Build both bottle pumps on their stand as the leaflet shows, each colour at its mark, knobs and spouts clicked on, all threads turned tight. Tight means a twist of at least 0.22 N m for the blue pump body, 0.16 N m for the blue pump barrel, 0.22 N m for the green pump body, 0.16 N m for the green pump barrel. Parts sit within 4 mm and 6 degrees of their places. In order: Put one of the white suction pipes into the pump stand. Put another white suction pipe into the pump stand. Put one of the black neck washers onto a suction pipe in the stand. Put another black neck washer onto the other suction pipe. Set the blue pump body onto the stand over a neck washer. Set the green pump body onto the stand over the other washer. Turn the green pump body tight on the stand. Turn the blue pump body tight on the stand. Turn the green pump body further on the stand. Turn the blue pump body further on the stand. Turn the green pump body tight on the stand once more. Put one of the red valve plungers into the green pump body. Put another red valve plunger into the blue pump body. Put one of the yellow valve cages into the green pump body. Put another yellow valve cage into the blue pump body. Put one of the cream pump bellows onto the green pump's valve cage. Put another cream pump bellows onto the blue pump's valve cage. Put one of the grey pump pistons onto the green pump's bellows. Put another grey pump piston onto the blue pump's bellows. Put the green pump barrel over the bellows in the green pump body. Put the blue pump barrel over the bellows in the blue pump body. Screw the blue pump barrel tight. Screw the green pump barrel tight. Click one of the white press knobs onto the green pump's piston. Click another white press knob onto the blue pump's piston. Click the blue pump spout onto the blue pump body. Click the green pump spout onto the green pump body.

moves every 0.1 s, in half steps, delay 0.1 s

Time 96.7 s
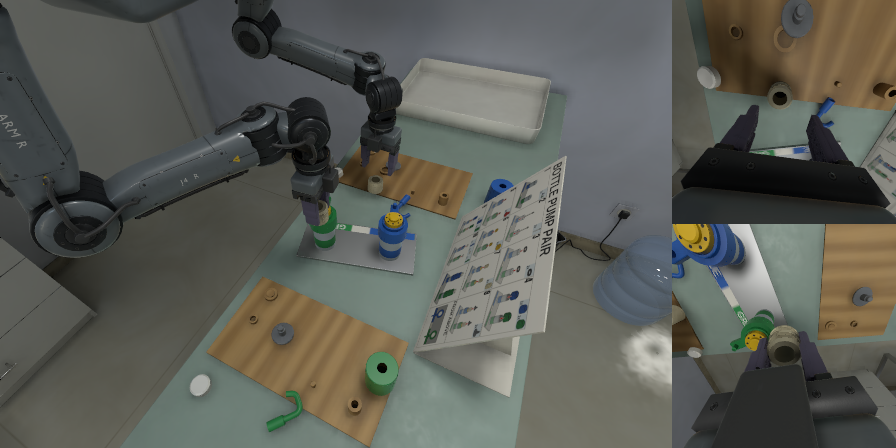C549 R487634375500600500467500406041e411583328 L524658435500600500586500449068e451577471

R501520549502482500500 L497528508
R500526520500490500500 L500520502
R499518504 L500510498
hold
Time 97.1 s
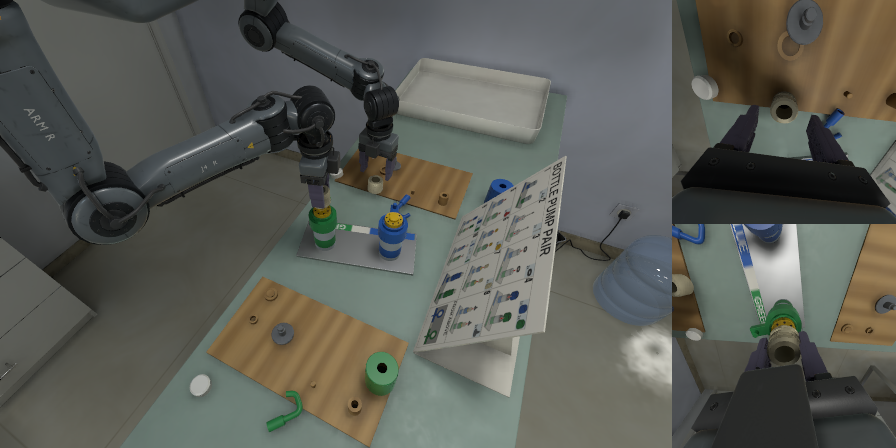C549 R487638387500600500481500402041e416583334 L524665438500600500586500449068e454576477

R500500500
hold
L500502498
R502504500500504500500 L500512498e502500500
R502510498500512500500 L500524498
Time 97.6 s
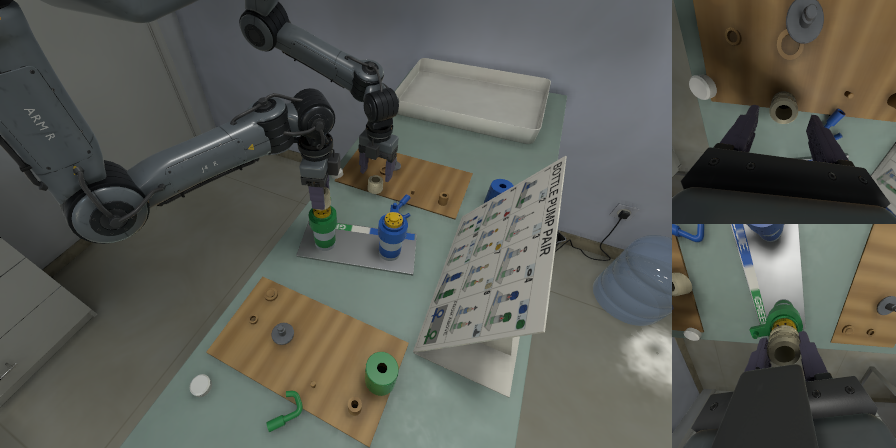C549 R487639387500600500481500402041e416583334 L524665438500600500586500449068e454576477

R500514498500532500500 L500540500502498500500
R500516500500548500500 L500548502
R502512500500544498500 L500536500
R500508500500532500500 L500520500500500498460
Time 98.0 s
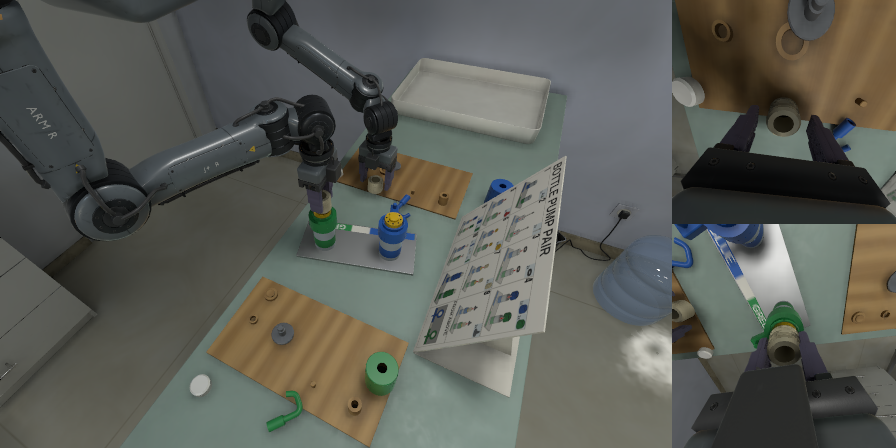C549 R488642387500600500456500410041e416583335 L524674437499600501587501450068e459576479

R500504500500516500500 L500510500498500498460
L500502500498500500460
R500500500500500500500
hold
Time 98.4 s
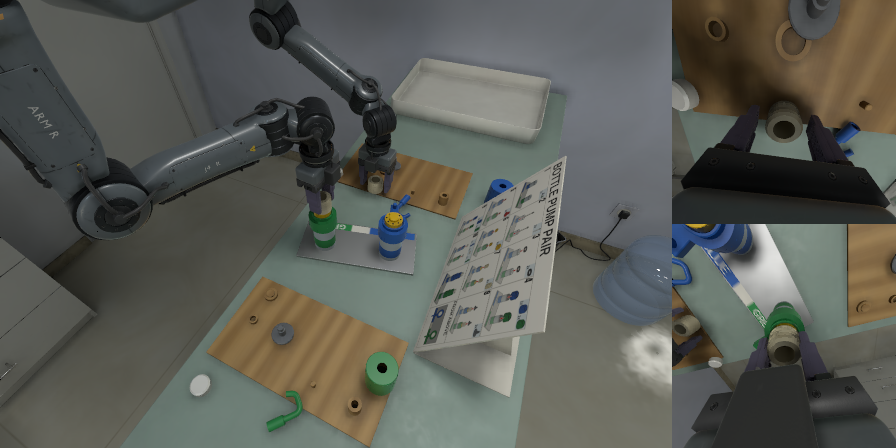C549 R488643387500600500447500415041e416583335 L524676438500600500587500450060e460576479

L500500500500500500472
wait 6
R500500500500500500513
hold
hold
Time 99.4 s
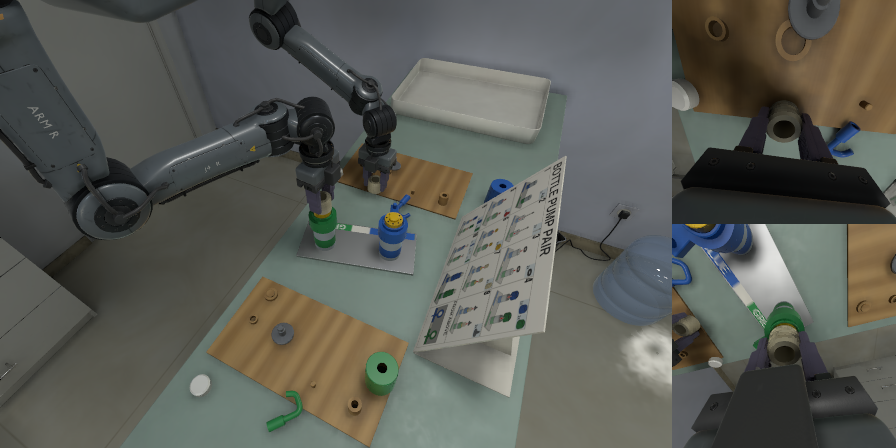C549 R488643387500600500447500415041e416583335 L524676438500600500587500450042e460576479

hold
hold
hold
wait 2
R500474500 L500480500
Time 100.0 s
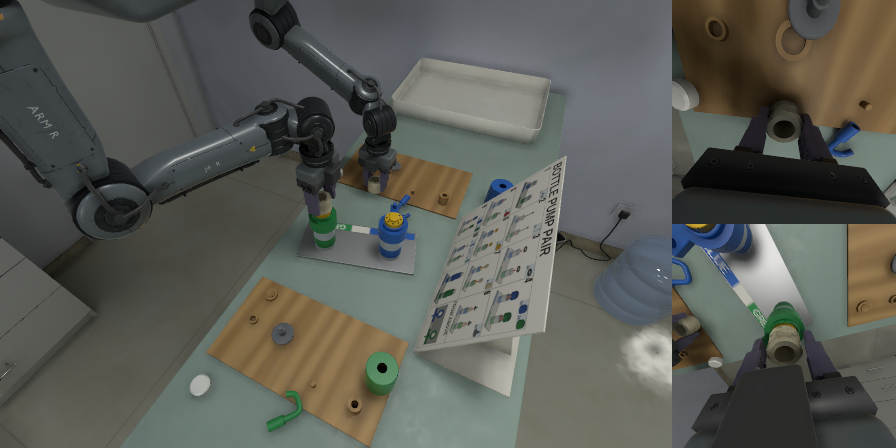C549 R488643387500600500447500415054e416583335 L524676438500600500587500450042e460576479

R500448498 L503458496
R502436490 L505438483
R500440476 L508424467
R493460448 L514420448
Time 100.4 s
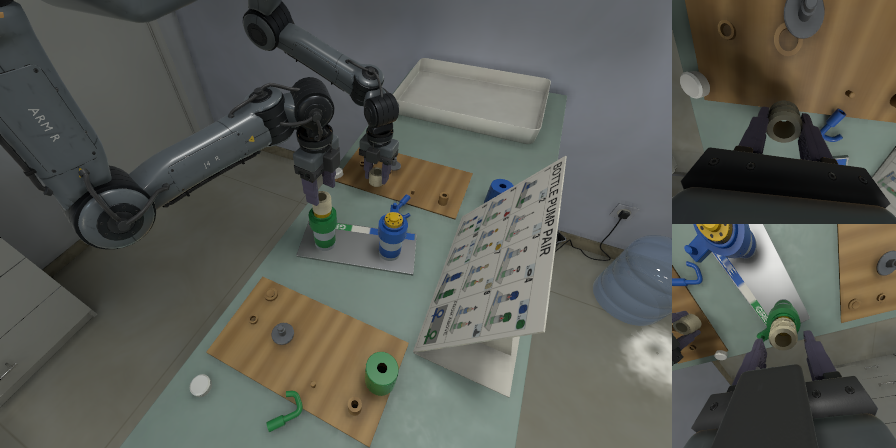C549 R488632386501600500447500415054e419583331 L525665435500600500587500450042e456576478

R489488419500502500483 L519420432
R478514398 L517424420
R469534393 L516430415
R463548393 L514438411
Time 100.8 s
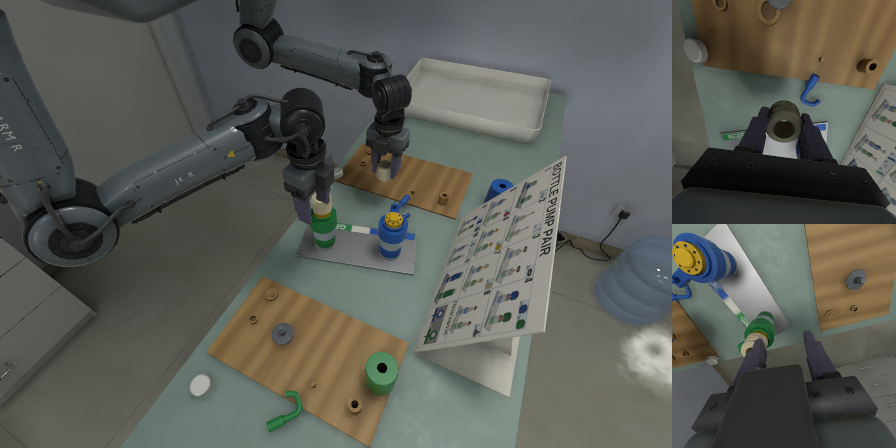C549 R484630367501600501446501416054e410582323 L528648420500600500587500450042e453580461

R462554397 L513444407
R461560401 L510450404
R461566403 L506456401
R458572409 L500470402
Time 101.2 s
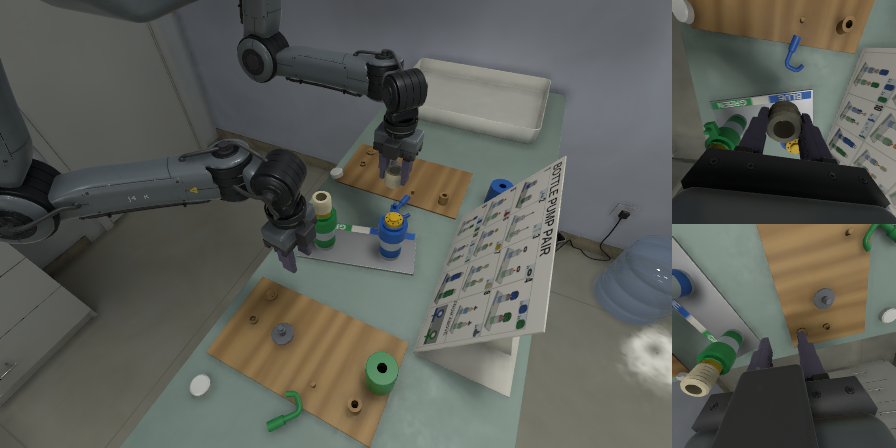C549 R476643344500600501446501416037e390579331 L530636399500600500587500450042e457582447

R459572415 L497486408
R464568430 L493508428
R473562450 L493526448
R482550474 L495532473
